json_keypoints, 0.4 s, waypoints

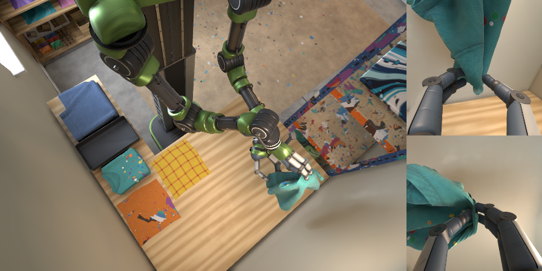R 668 67 590, 95 28 -14, 13 4 99, 1, tips 0 -10 146, 12 8 148, -12 8 148. L 632 50 365, 98 -19 -5, -19 -98 -1, 26, tips 0 23 145, 12 -19 147, -12 -21 147. Base. Camera 550 -336 1399, -21 22 -95, 55 83 7
{"right": {"points": [553.6, 34.4, 606.7, 666.4, 67.0, 579.8, 669.2, 67.8, 600.9], "thumb": [0.0, -10.0, 145.7], "index": [11.5, 8.5, 147.9], "middle": [-11.5, 8.4, 147.9]}, "left": {"points": [514.1, 73.3, 371.2, 627.3, 27.6, 365.1, 636.2, 72.9, 365.4], "thumb": [0.0, 23.4, 145.1], "index": [11.5, -18.9, 147.0], "middle": [-11.5, -21.0, 146.6]}, "base": [0.0, 0.0, 0.000]}

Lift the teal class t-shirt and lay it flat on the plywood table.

{"right": {"points": [553.7, 34.4, 606.7, 666.6, 67.1, 580.5, 669.2, 67.8, 600.3], "thumb": [0.0, 17.7, 129.6], "index": [11.5, -15.6, 135.6], "middle": [-11.5, -15.2, 135.5]}, "left": {"points": [514.2, 73.3, 371.2, 628.6, 33.9, 365.1, 635.0, 66.7, 365.3], "thumb": [0.0, 17.0, 145.1], "index": [11.5, -11.4, 146.6], "middle": [-11.5, -13.2, 146.6]}}
